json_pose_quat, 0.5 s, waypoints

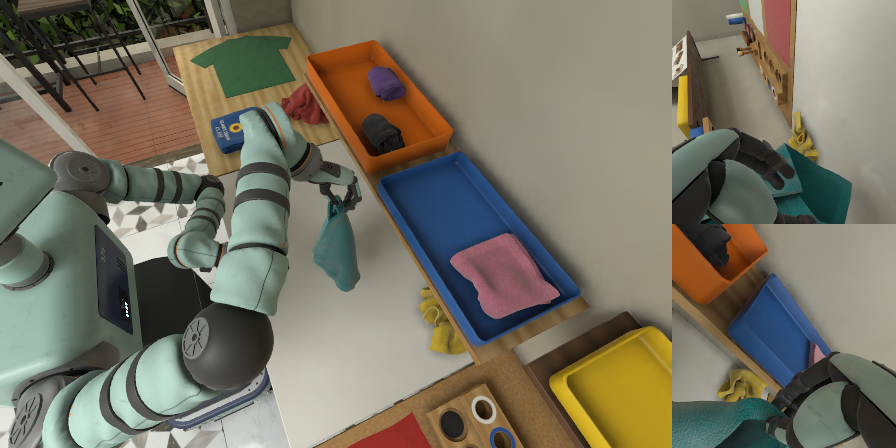R 549 -53 1196, -1 -21 -98, 96 -28 5, 1, tips 13 36 103, 17 49 105, 3 49 104. L 401 -13 971, 76 29 -59, -35 94 0, 35, tips 13 -16 104, 18 -63 105, 3 -64 105. Base. Camera 405 -358 1696, 21 46 -86, 92 -39 1
{"right": {"position": [0.549, -0.053, 1.196], "rotation": [0.081, 0.796, 0.596, -0.065], "gripper": 0.001, "thumb": [0.013, 0.036, 0.103], "index": [0.017, 0.049, 0.105], "middle": [0.003, 0.049, 0.104]}, "left": {"position": [0.401, -0.013, 0.971], "rotation": [0.448, -0.160, 0.876, 0.083], "gripper": 0.035, "thumb": [0.013, -0.016, 0.104], "index": [0.018, -0.063, 0.105], "middle": [0.003, -0.064, 0.105]}, "base": [0.000, 0.000, 0.000]}

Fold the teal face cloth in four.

{"right": {"position": [0.555, -0.055, 1.194], "rotation": [0.003, 0.744, 0.666, 0.055], "gripper": 0.000, "thumb": [0.015, 0.051, 0.096], "index": [0.017, 0.036, 0.100], "middle": [0.004, 0.043, 0.102]}, "left": {"position": [0.405, -0.025, 0.973], "rotation": [0.468, -0.123, 0.873, 0.067], "gripper": 0.034, "index": [0.017, -0.062, 0.105], "middle": [0.003, -0.063, 0.105]}}
